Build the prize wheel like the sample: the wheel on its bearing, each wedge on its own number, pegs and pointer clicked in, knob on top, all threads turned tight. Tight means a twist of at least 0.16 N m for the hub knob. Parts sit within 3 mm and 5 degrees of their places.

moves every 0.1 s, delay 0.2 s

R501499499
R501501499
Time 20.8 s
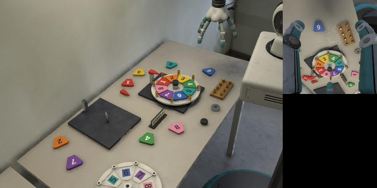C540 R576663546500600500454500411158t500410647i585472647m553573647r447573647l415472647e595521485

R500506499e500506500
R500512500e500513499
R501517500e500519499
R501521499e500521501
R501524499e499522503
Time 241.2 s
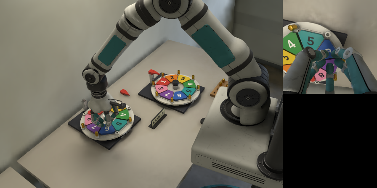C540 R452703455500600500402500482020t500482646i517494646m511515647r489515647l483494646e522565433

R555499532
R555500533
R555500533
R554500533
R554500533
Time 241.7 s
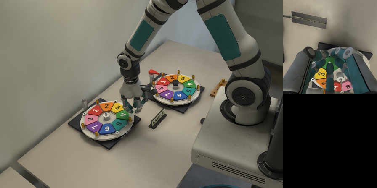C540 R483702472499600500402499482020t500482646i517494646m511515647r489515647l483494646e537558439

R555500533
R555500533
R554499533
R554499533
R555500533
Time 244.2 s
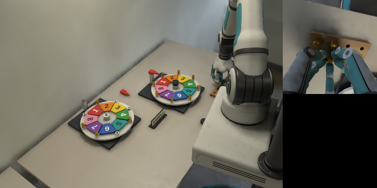C540 R585721530500600500402500482020t500482646i517494646m511515647r489515647l483494646e579572476

hold
R499499498
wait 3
Rt500503500i498501500m497497500r502497500l503501500
Rt500504500i496501500m497496500r503496500l504502500
Rm496495500r503496500l505502500
Rt500504500i496501500m496495499r503495499l505502500
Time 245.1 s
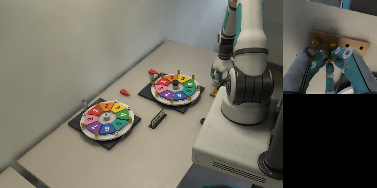C540 R585721529500600500402500482018t500484646i516495646m510514647r490514647l484495647e579572475

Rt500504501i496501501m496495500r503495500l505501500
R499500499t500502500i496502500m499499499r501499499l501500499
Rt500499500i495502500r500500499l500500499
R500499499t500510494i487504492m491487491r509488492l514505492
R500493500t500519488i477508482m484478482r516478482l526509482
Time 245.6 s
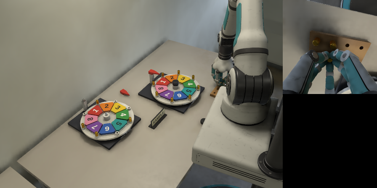C540 R585720529500600500402500482010t500487647i512496648m508510648r492511647l487496647e579572475

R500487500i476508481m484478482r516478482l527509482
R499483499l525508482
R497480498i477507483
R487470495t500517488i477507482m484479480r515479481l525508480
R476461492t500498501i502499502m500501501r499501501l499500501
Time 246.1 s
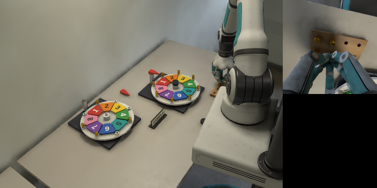C540 R585715529500600500402500482001t500491645i508498645m505507645r495507645l492497645e578568471

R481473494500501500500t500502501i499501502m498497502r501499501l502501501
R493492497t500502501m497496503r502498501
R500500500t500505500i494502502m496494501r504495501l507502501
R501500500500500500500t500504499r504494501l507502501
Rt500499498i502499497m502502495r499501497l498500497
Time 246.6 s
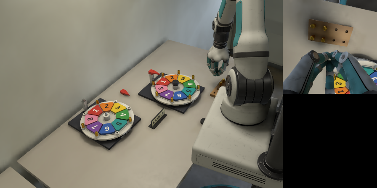C540 R577703527500600500401500483006t500489648i510497648m506509651r493509648l489497648e574562463

R500499499t500495498i506498496m505507497r497505496l495499496
R504499501t500494498i508498496m505506495r495506496l492498496
R510499503i507498499
R515510504
R518526505m501501500
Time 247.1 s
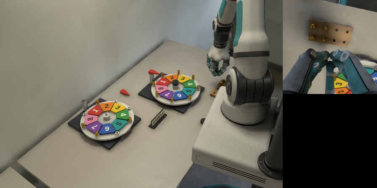C540 R579703528500600500401500483016t500483647i514495646m510513647r491512646l485495647e575562463

R514532504r500501500
R505528501
R500522499
R500518499
R500511499
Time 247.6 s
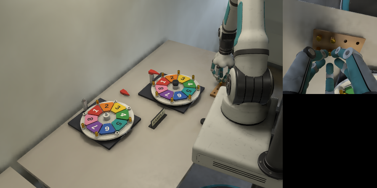C540 R585717530500600500401500483021t500482647i518494647m511515647r489515646l482494647e578570474

hold
hold
Rt500501500i499500500m499500500l501500500
R499500499t500504500i496501500m497497500r502497500l504501500
R499500499500501500500t500505500i495502500m497496500r503496500l505502500
Rt500505500i495502500m497496500l505502500
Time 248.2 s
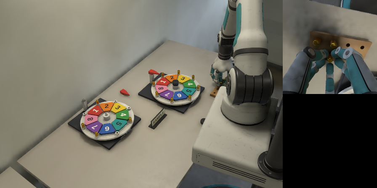C540 R585721530500600500401500483020t500482647i517494647m511515647r489515646l482494647e579572476

Rt500505500i494502500m497495500r503496500l506502500
Rt500505500i494502500m497495500r503496500l506502500
R500499499t500501499i498501499m499499499r501499499l502500499
Rt500510493i485505490m491488490r508489491l514504490
Rt500519487i473508479m484478480r515479481l526508480
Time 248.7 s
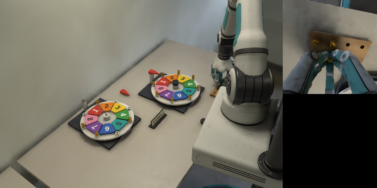C540 R585721530500600500401500484010t500488648i512496649m508511648r492511648l488496648e579572476

R500498499t500525482i467511471m480472472r520473473l533511471
R500493499500499500500t500523483i468510472m481473473r519474474l532511472
R500487499l532511473
R499483499t500522484m482473474
R497479499
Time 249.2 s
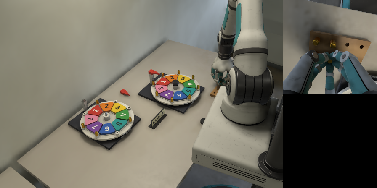C540 R585719530500600500401500483006t500490645i510497646m506510646r493509645l489497646e578570474

R487469496
R475460493500501501500
R459463489500504501500
R446473485500506500500
R440484484500508500500
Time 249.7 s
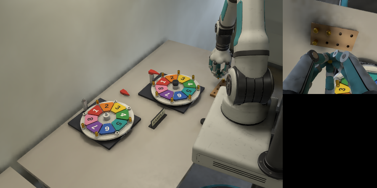C540 R577703528500600500401500485006t500490645i510497646m506510646r493509645l489497646e573561462

R438492484499509500500
R437497484499510501500
R437499484500510501500
R437500483500510501500
R437500483500511501500
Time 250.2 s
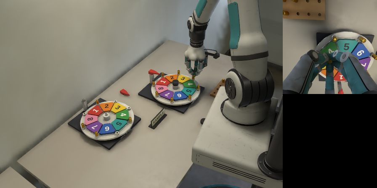C540 R543697521500600500400500501006t500490645i510497646m506510646r493509645l489497646e559558455

R437500484500511501500
R437500484500510501500
R437500484500510501500
R438500484499510501500
R437500484499511501500
